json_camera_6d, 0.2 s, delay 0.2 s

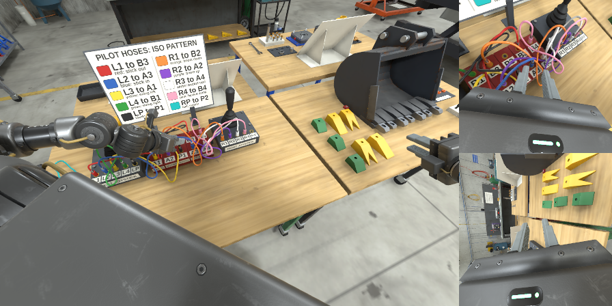R 521 -28 507, 4 -45 89, 42 82 40, 27. L -197 -52 687, 35 -9 93, 89 34 -30, 27. Base. Head 25 53. Camera 694, 0 -60 -80
{"right": {"position": [0.521, -0.028, 0.507], "rotation": [0.906, -0.360, -0.222, 0.421, 0.816, 0.397], "gripper": 0.027}, "left": {"position": [-0.197, -0.052, 0.687], "rotation": [0.291, -0.935, -0.203, 0.889, 0.343, -0.304], "gripper": 0.027}, "base": [0.000, 0.000, 0.000], "head": [0.438, 0.926]}

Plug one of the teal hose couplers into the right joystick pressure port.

{"right": {"position": [0.521, -0.028, 0.507], "rotation": [0.906, -0.360, -0.222, 0.421, 0.816, 0.397], "gripper": 0.027}, "left": {"position": [-0.264, -0.049, 0.619], "rotation": [0.311, -0.942, 0.127, 0.846, 0.213, -0.489], "gripper": 0.027}, "base": [0.000, 0.000, 0.000], "head": [0.437, 0.926]}
